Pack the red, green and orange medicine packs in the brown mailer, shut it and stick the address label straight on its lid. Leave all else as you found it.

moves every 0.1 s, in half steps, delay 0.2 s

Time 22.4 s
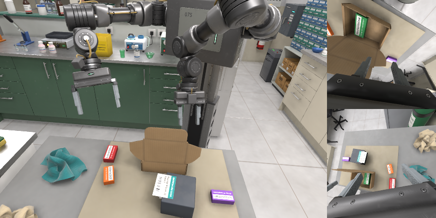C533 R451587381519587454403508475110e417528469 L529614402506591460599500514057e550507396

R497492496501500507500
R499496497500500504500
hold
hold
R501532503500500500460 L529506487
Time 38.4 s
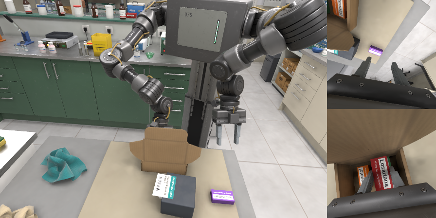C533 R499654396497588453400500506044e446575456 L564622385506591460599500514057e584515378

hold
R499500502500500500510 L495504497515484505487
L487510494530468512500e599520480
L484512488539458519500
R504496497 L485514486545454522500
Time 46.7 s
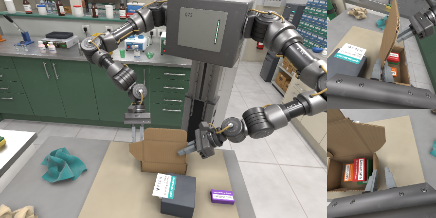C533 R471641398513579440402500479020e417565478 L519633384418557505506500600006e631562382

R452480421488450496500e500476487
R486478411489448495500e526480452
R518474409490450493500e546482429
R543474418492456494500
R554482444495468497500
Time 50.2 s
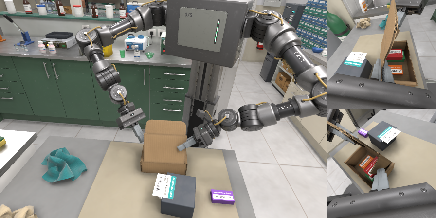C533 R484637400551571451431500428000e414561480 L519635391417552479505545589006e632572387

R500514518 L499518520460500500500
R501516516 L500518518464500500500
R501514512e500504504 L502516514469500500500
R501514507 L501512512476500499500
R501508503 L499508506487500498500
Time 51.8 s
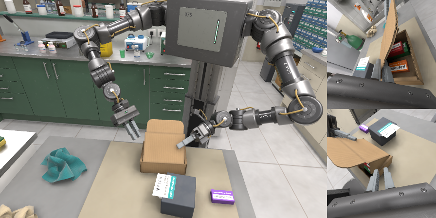C533 R476632403553571454439494421029e410555484 L519639396417539460505577564006e630590397

R572434498477454524500e519446452
R596460505476454522500e531470446
R606480512478456518500e539488443
R606490512477460515500e544494443
R595496511479466514500
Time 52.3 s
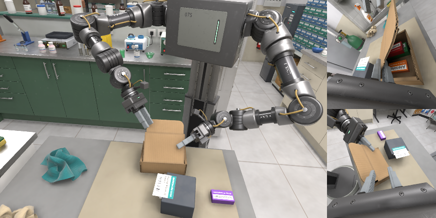C533 R498617404556574462482466408035e415543472 L519639396417539460505577564006e630590397

R575498510484474510500 L502500501
R541510516490484506500
R515522523
R501528525498500499500
R498530521494500499500
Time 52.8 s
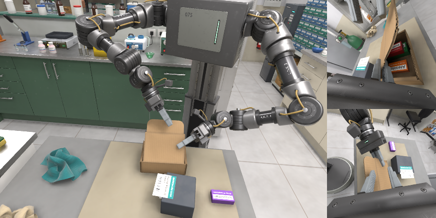C533 R511620408557574463499455410035e422545464 L519639396417539460505577564006e630590397

R500534518493500501500
R499536511493500501500
R499542502496500500500
R497542492
R497536483504500500500e515512487
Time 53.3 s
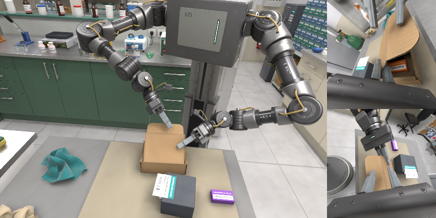C533 R511627411557571459499451413035e421553468 L519640396417539460506577564006e630590397

R499530475511500501500
R500524469520502501500
R499518470524502501500
R499510479
hold
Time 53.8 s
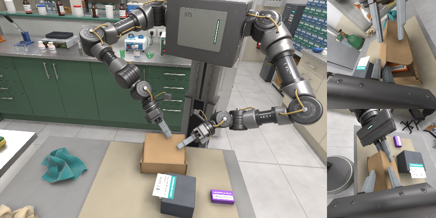C533 R511634405557576470499464407036e426554462 L519639395418539459505577564006e630590397

hold
R499502497500500500500
hold
hold
L498500504501502503538
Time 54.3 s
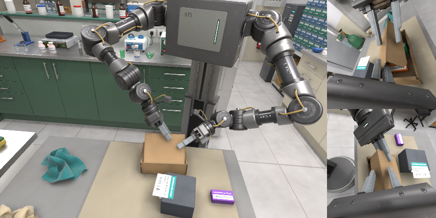C533 R511634405558576471500465407035e427553461 L519639395418539459505577564006e630590397

hold
hold
L501500503
R497500496499502502497
R497500496499502502509
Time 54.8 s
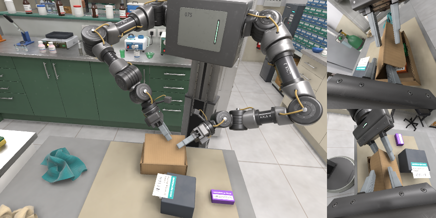C533 R511634405557576471500464407036e428553461 L519639396417539460504577564043e630590397

L500502500
L500506504
L500510509
L506508514
R499502497 L518500518
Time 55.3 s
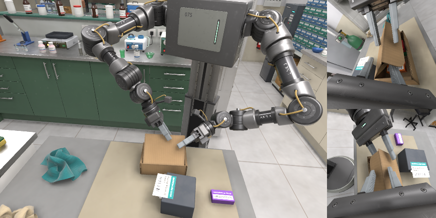C533 R511634404557577470499464407035e428553461 L519640397417538460504577564044e630591398

R499502497500500500500 L532490520
L544482519
L550476516e545482504
L551470510e547474501
L545466491
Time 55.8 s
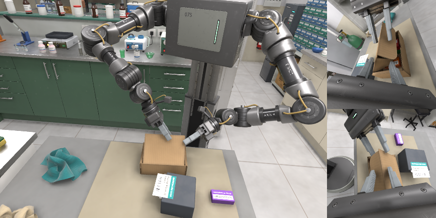C533 R511634404557577470499464407035e428553461 L530636402417539460504577564044e638590400

L537468476
L522478478
hold
hold
hold
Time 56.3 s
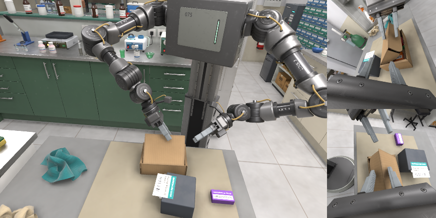C533 R511634404557577470499464407035e428553461 L536631399417539460504577564044e646582399

hold
R500500500
hold
hold
hold
R500500500
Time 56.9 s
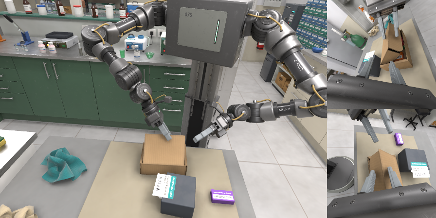C533 R511634404557577470499464407035e427553461 L536631399417539460504577564044e646583399

hold
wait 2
L497502496503500499460
R500500500500500500503 L484508479517498493460
L471514459535494488460
L459522444547492485470
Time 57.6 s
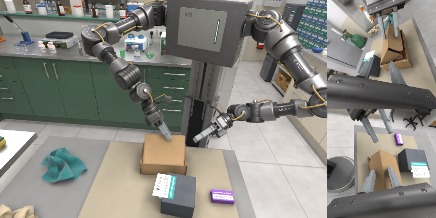C533 R511634405557577470499464407036e427553461 L535632397418542461505573568030e645581397

R499502497 L457530438554490482500
L457538438556490481500
L458544441561490481500e417438450
L458550446563490482500e409458462
L458550450558488482500
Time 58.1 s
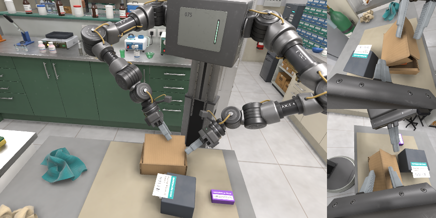C533 R511634405557577470499464407039e427553461 L525639384427565478507539592000e629563382

L463544471545490486500
R499502497 L469534491527494491500
R499510493494500499500 L476528508
R500520487488502501500 L482520513503500499500
R500526491486502502500 L489512508
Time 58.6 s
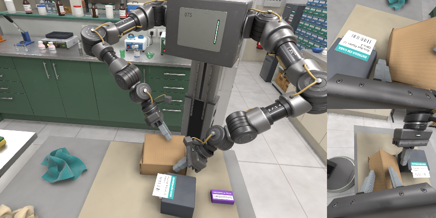C533 R511634404557576470499464407039e427554461 L515650375436577501502500600000e612563379

R501526498486502502497
R500522504489500499500 L497502505
R499520506492500498500
R499522506
R499522506
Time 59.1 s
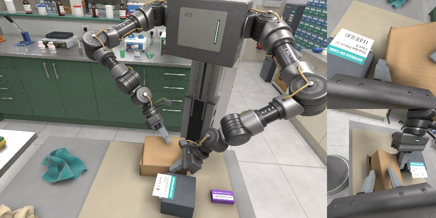C533 R511639404557573462499454411037e426560464 L513652377436577501501500600000e610564380

R499522506
R498522508506502501500
R498516513520502501503
R500506518533500501500
R502498519545500500500
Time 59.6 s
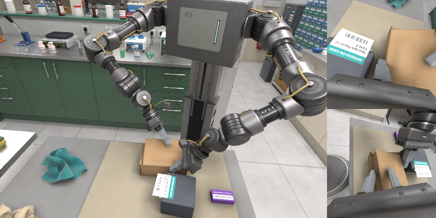C533 R511644406557573462498456410036e427563465 L513652377436577501501500600000e610564380

R501496516547500499500e532462458 L500500500
R500502513545500500503
R499508511539498502500
R501516507527500500500
R500522504
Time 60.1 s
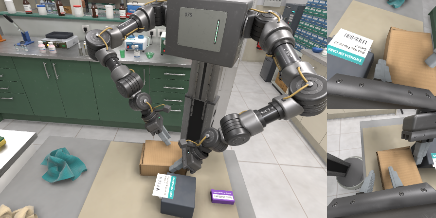C533 R511644410557582492498492400039e435556455 L513652377436577501502500600000e610564380

R500522504
R499516502
R499510502
hold
R500502500
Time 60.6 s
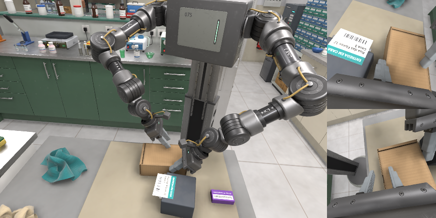C533 R511649411558582499498500400039e438558454 L513652377436577501502500600000e610564380

hold
hold
R498478490493502505500 L514478489
R496458476483506512500 L535456484
R492462449467512522500 L565450494
R488482429453518532500 L593460519e592460503
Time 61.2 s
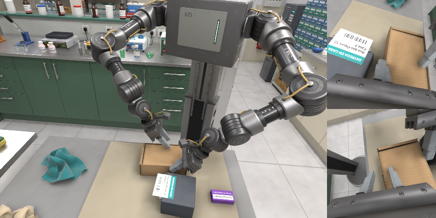C533 R510645408554584493496494400039e436555454 L516647375436577501502500600000e614561379

R485492421447522539500 L606466530
R483492418445524540500e531494477 L609468532
R480494419446522542500e545504473 L607470533
R478492418447522543500e555510469 L605470532
R481490430455520540500 L591474527
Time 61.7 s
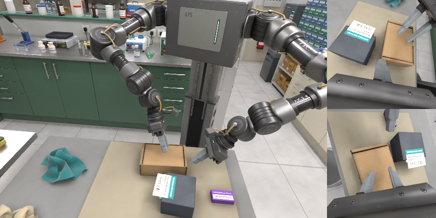C533 R506642388520582447489448415039e442553450 L542638382436577501502501600000e641552383

R483488440461518534500 L573478523
R490492466476512522500 L540488513
R495498488
L497500501
hold
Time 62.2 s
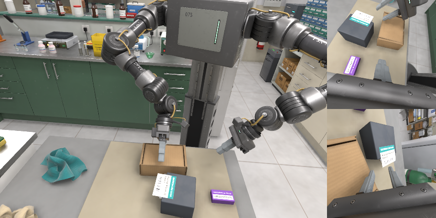C533 R503639376494567426494426433039e452556445 L558633386436577501502501600000e656548390

hold
hold
R504500500
R504500502 L502500501
L500500500
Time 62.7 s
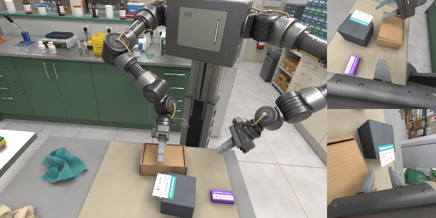C533 R503640376494567426494426433039e453557445 L558633386436577501502500600000e656548390

hold
hold
hold
R498510486499500502497
R497520470
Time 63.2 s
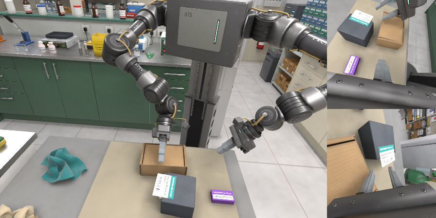C533 R503640376494567426494426433039e453557445 L558633386436577501502500600000e657548390

R497520465
R497512465
R496508467
R498502472
R498496477
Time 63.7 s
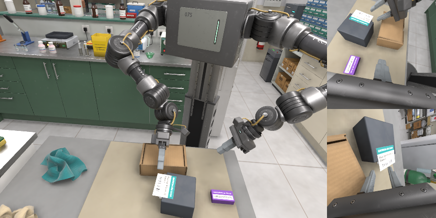C533 R502644369493567426495426433036e457559444 L558633386436577501502500600000e656548390

R498492481
hold
R498494490498500499500
R498498490
hold
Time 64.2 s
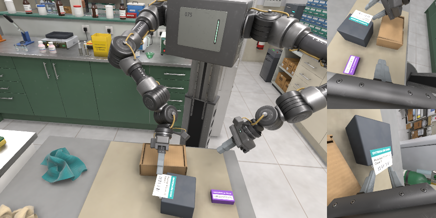C533 R502643365494567426495426433037e459559443 L558633387436577501502500600000e656548390

R498498490497500501463
hold
R497498487496500498500
R497498487496500498500e504494497
hold
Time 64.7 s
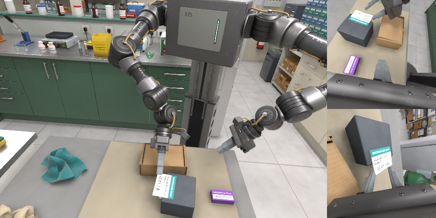C533 R501643365494567426495426433019e459559443 L558633387436577501502500600000e656548390

hold
R501502498
R499498502
R499496502
R499494502
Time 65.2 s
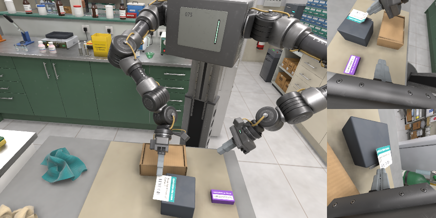C533 R502643363494566426495425434000e459558443 L558634386436577501502500600000e656548390

R499490502
R499490502
R499490502
hold
hold
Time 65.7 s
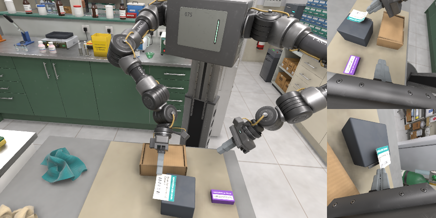C533 R501641363494567426495425434000e458557443 L558633386436577501502500600000e656548390

hold
hold
hold
R497500501
hold
hold
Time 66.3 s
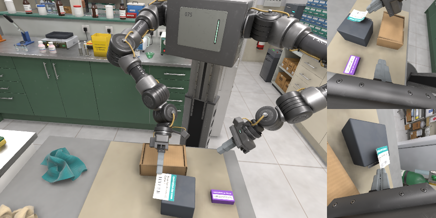C533 R501640363494567426495425434000e458556443 L558633386436577501502500600000e656548390

R500472500 L470502507500500496500
R500444500 L439504515500500491500
R498430499e482454496 L414506520498500486500
R496432503500496500500e481452497 L401508525497500483500
R500446509500478500500 L394506526497500483500
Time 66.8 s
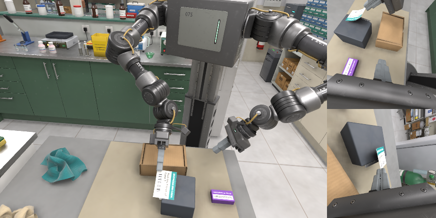C533 R501633363494566426495425434000e455551442 L550634388439579501502500600000e645549384

R505466518500456500500 L394506526499500484500e350494461
R506486528499438502500 L394506526499500484500
R506500532499432502500 L398506526497500483500
R508506533500430500500 L412504524499500484500
R510506534500428500500e450506533 L431504517499500488500
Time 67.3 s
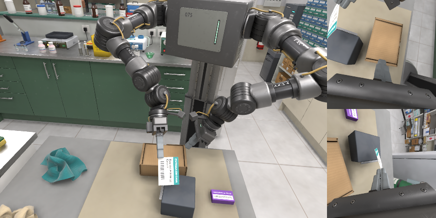C533 R502623367518567428518425436000e442541447 L523636395451587500502501600000e606549375

R509504536500428500500e463508526 L462502508
R506506537500428500500e479508514
R506506537499428502500e493506505 L502500501500500500500
R506506538499430502500
R503506539500430500500
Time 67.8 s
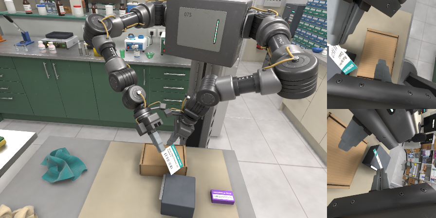C533 R504625377557567453553426459000e435542452 L510637398458591499502502600000e593548376

R498506539500432500500e530504479
R498506539500436500500 L501500498
R500502531501448498500
R502500519500468500500
hold
